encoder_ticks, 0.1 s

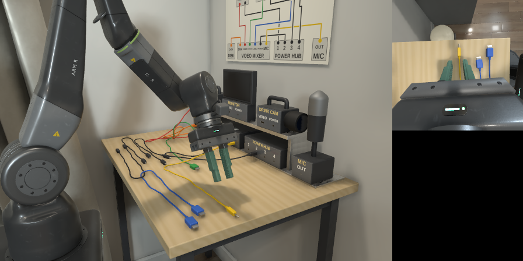R joints -16 27 110 -35 51 120, 467 -41 81, 9 -44 -89, -98 -19 -1, 25. Torso joints 369. Base. Camera 207 -629 375, 30 91 -27, 95 -32 -3
1864,2358,3302,1645,2624,3414,25,369,0,0,2048

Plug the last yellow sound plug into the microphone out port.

1875,2368,3306,1641,2621,3430,25,369,0,0,2048
